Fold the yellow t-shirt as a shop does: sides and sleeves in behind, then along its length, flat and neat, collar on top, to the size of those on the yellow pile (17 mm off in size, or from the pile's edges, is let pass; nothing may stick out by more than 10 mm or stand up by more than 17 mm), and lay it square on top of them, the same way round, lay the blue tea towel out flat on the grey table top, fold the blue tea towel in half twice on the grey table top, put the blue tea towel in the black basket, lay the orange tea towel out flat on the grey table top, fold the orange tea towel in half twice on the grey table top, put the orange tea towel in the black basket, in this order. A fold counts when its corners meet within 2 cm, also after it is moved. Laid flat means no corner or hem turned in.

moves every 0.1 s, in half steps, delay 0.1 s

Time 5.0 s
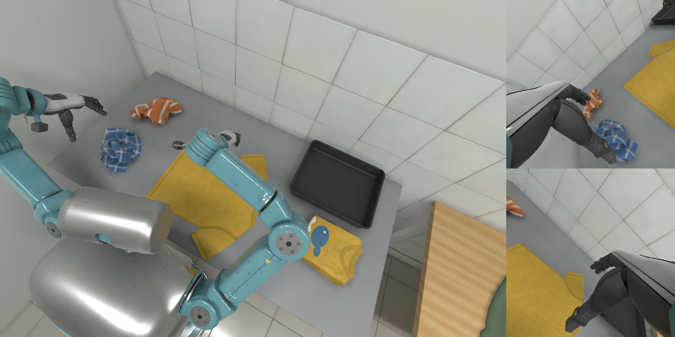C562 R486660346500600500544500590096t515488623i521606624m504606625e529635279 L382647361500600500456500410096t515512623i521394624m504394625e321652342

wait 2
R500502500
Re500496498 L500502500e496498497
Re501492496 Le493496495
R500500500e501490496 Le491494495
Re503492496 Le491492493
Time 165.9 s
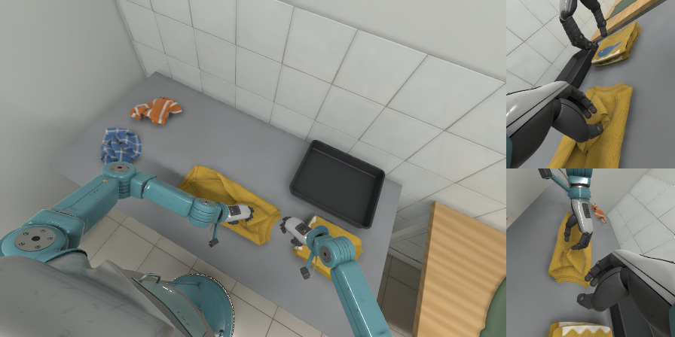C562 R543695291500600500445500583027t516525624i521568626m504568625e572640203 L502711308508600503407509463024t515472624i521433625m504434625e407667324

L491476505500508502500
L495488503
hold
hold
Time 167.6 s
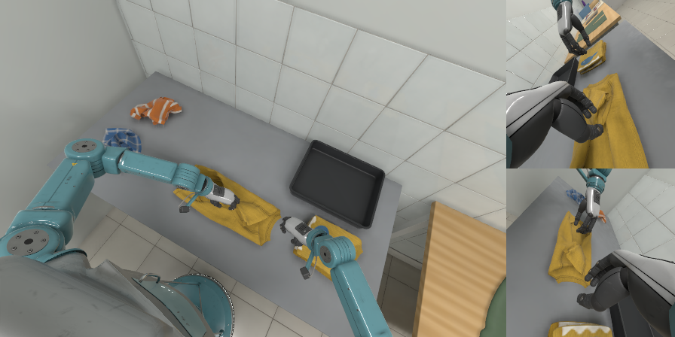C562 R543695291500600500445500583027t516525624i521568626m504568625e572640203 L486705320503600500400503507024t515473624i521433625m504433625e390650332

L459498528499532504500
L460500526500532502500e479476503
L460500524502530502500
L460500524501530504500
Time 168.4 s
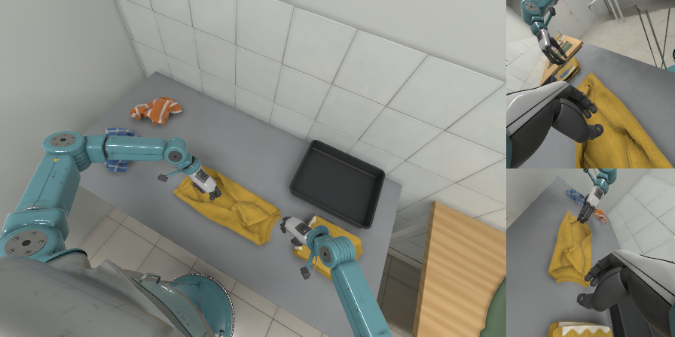C562 R543695291500600500445500583027t516525624i521568626m504568625e572640203 L468705331500600500413500550024t515473624i521433625m504433625e381643332

L460516524500528500500
L460520524500528500500
L460524522500528500500
L462524523502528500500
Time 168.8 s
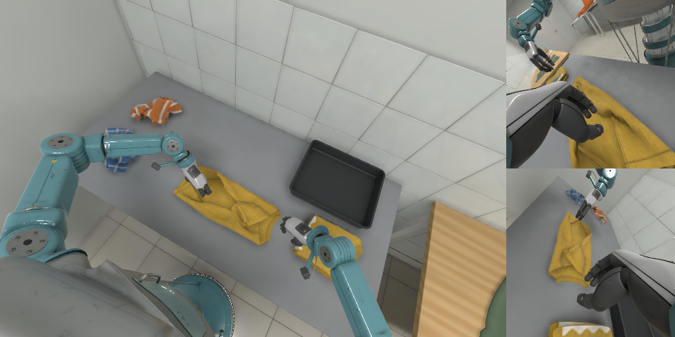C562 R543695291500600500445500583027t516525624i521568626m504568625e572640203 L461708336500600500424500565024t515473624i521433625m504433625e379644332

L465526521502526502500
L467524519500524502500
L471520516500520500500
L478516511500514500500
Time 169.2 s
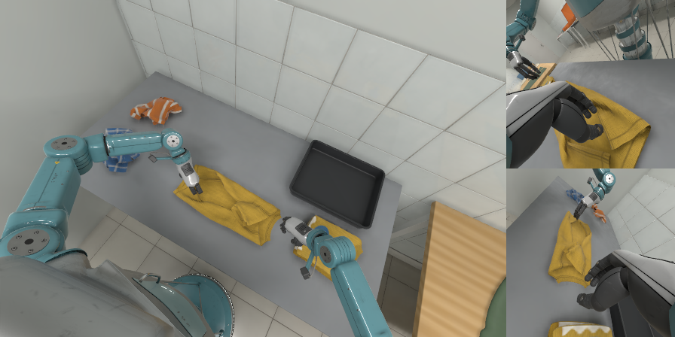C562 R543695291500600500445500583027t516525624i521568626m504568625e572640203 L452714341500600500439500579024t515473624i521433625m504433625e380646331

L487512506500508500500e506496503
L493506503502506502500e504494503
L497502504
L500500502500500500500
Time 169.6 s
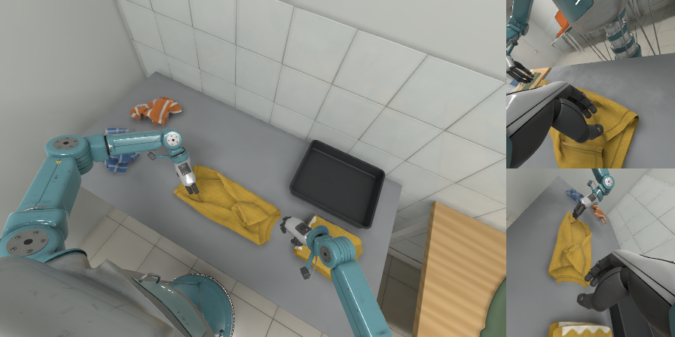C562 R543695291500600500445500583027t516525624i521568626m504568625e572640203 L449716342499600500445499583024t515473624i521433625m504433625e381646331

hold
hold
L500508498
L500516500
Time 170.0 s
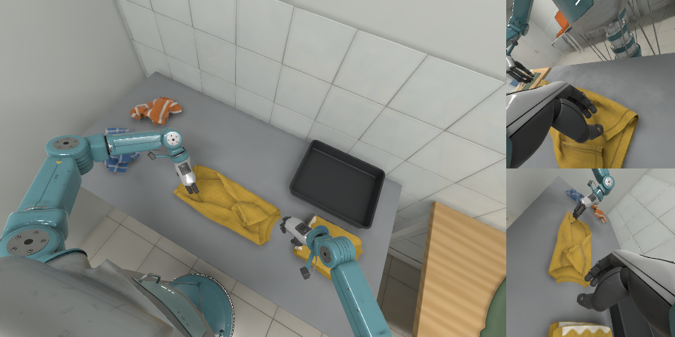C562 R543695291500600500445500583027t516525624i521568626m504568625e572640203 L449716342500600500444500583024t515473624i521433625m504433625e381646331

L500522500
L500526500
L500524500
L500518500
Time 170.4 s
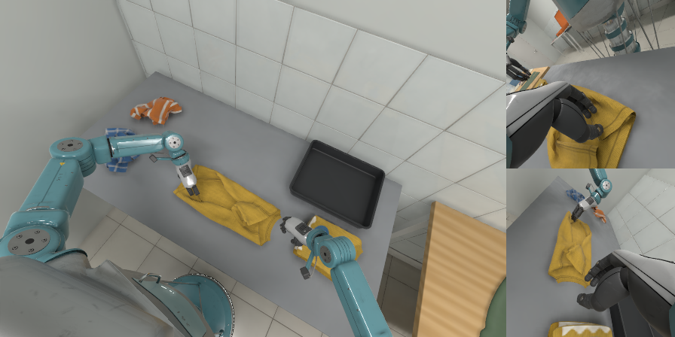C562 R543695291500600500445500583027t516525624i521568626m504568625e572640203 L449721342500600500444500583024t515473624i521433625m504433625e382648331

L500510500
hold
L500502500
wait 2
Lm500499501
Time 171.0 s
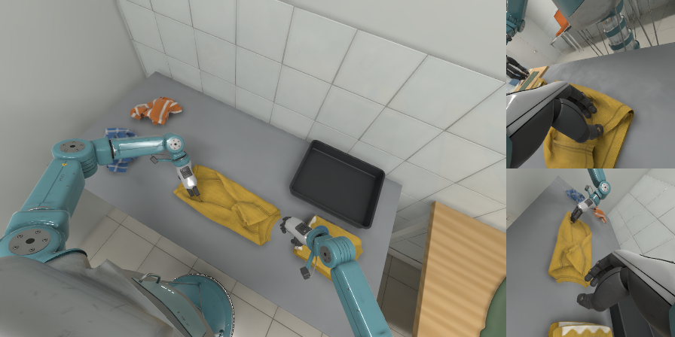C562 R543695291500600500445500583027t516525624i521568626m504568625e572640203 L449723342500600500444500583024t515473624i521433625m504434625e383649331

Lt500496501i500505500m500504501
L497500504
L497500506i500505500m500505500
L497500506t500495500i500505500m500506500
L497500504t500494500i500505500m500506500
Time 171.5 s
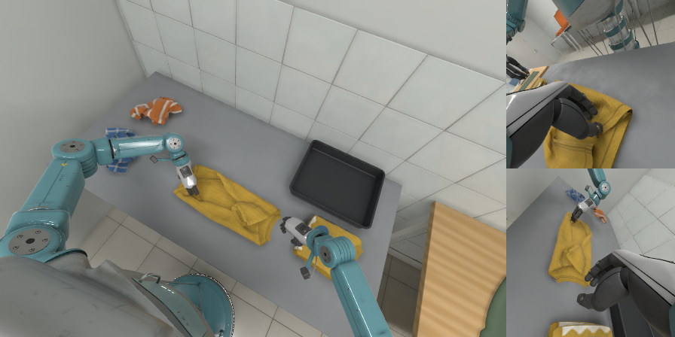C562 R543695291500600500445500583027t516525624i521568626m504568625e572640203 L449723343500600500444500583016t515469625i521438626m504438626e383649331

L495500505i500506500m500506500
L495500505t500494500i500506500m500506500
L495500505t500494500i500506500m500506500
Lt500494499i500506499m500506499
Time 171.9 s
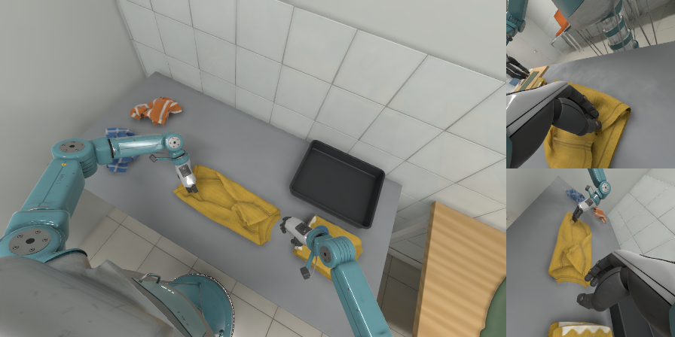C562 R543695291500600500445500583027t516525624i521568626m504568625e572640203 L448723344500600500444500583003t516463625i521444626m504445626e383649331

Lt500493499i500507499m500507499
Lt500494500i500506499
hold
Lt500494499
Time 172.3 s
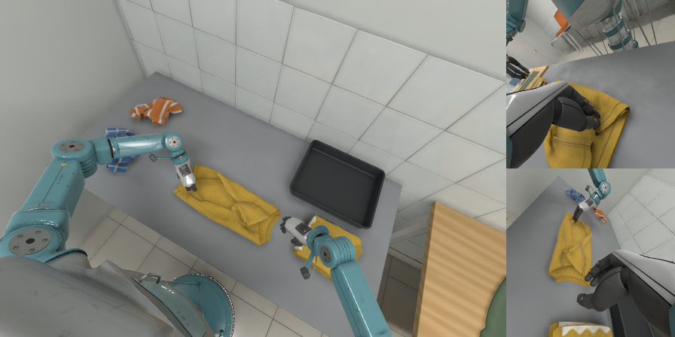C562 R543695291500600500445500583027t516525624i521568626m504568625e572640203 L448723344500600500444500583000t515459625i522449626m504451626e383649331

Lt501483494i498513495m500506497
Lt503468485i497522489m501511494
Lt506458477i496528484m502514492
hold
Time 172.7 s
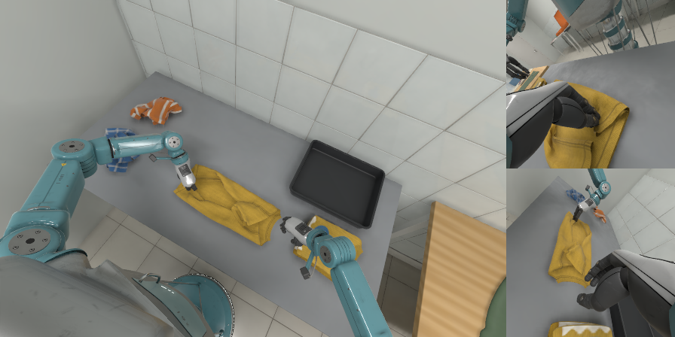C562 R543695291500600500445500583027t516525624i521568626m504568625e572640203 L448723344500600500444500583000t514455625i521450625m504455624e383649331

Lt507462479m502511493
Li496526485
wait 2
L498496502498496500500
L493490505498488498500
L491486507500484498500
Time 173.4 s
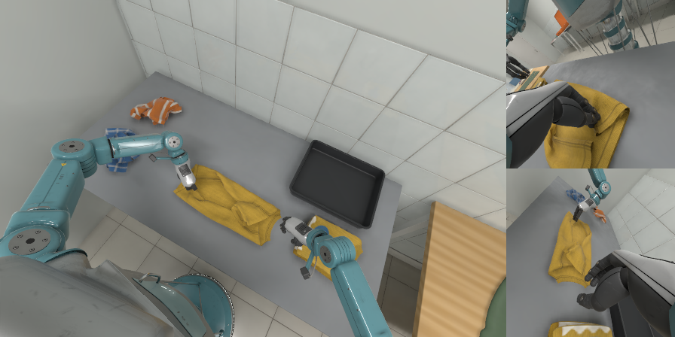C562 R543695291500600500445500583027t516525624i521568626m504568625e572640203 L448722344500600500443500582000t513452624i522452625m504455624e382649331

L491484509500482500500
L493486507500486500500
hold
hold
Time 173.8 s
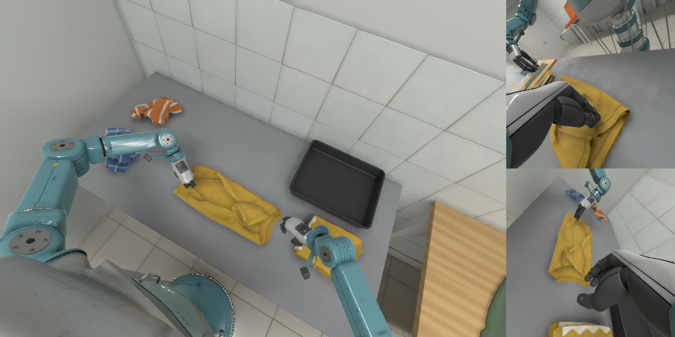C562 R543695291500600500445500583027t516525624i521568626m504568625e572640203 L446719346500600500434500575000t513452624i522452625m504455624e378647330

hold
Lt502505501i499498501m501495501
hold
hold
Lt501502500
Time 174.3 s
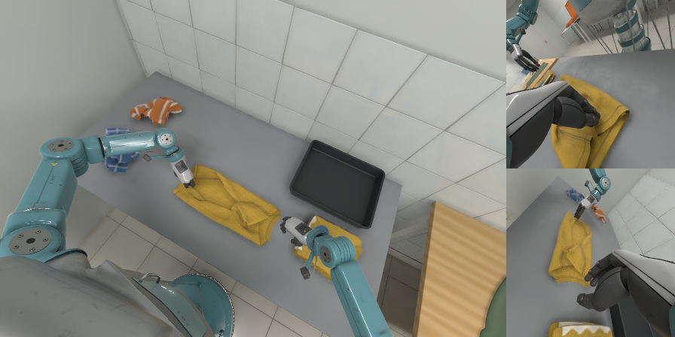C562 R543695291500600500445500583027t516525624i521568626m504568625e572640203 L446719346500600500434500575000t514454624i522449626m504454624e378647330

Lt500498499i500503499m499497501
Lt500497498
Lt500498499
Lt500501500i500501500m499496502
Lt500501500
hold
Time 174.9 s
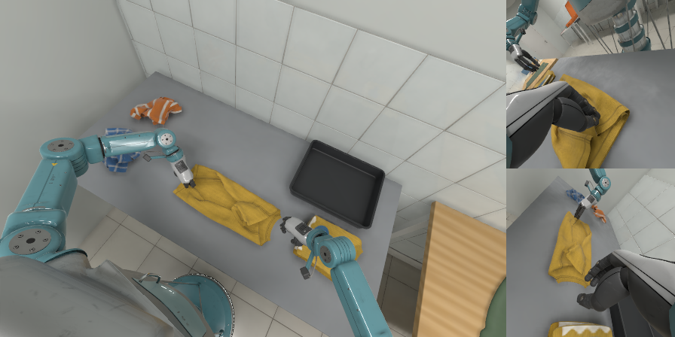C562 R543695291500600500445500583027t516525624i521568626m504568625e572640203 L446719346500600500434500575000t514455624i522448626m504452624e378647330

Lt500501499i500501499
hold
Lt501499499
Lt501498499i500501499m500501499
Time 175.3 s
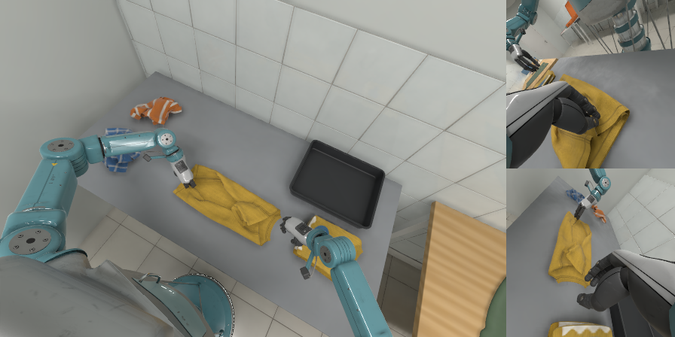C562 R543695291500600500445500583027t516525624i521568626m504568625e572640203 L446719346500600500434500575000t513457623i522449625m503449626e378647330

L500500500500498500500
L498502502500494500500i500502500
L495504505500488500500
L493504507500482500500
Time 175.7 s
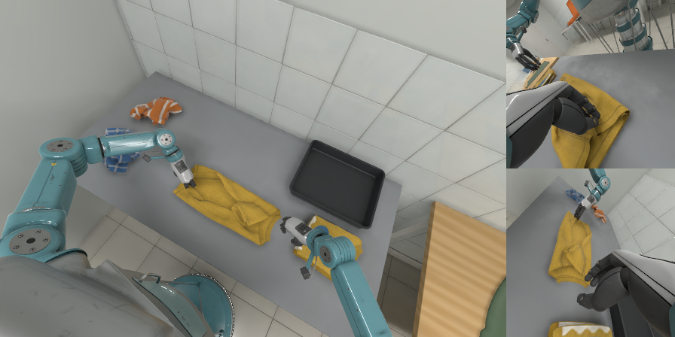C562 R543695291500600500445500583027t516525624i521568626m504568625e572640203 L446719346500600500432500574000t514457623i522449625m503449625e377647330

L493504507500480500500t501498500
L493506507500478500500m501501500
L493506509500478500500t502489498i499509497m501507499
L493506509500478500500t503475491i497518492m501512496
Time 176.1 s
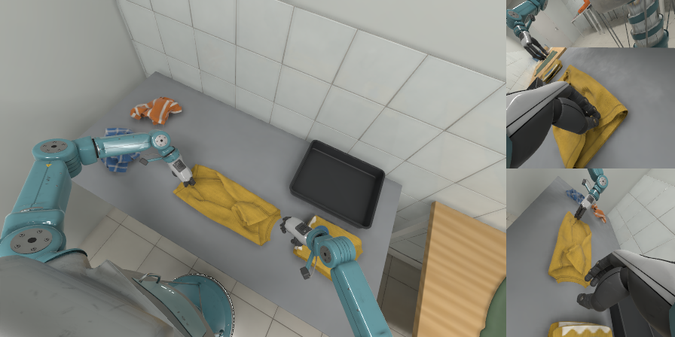C562 R543695291500600500445500583027t516525624i521568626m504568625e572640203 L444721348500600500421500561000t514457623i523449626m503449625e374647328

L495504507500482500500t506463481i495526486m502516492
L495502505500486500500t507463480i495525486
L497502504500492500500i497525485
L500502502500496500500t507466481i496523486
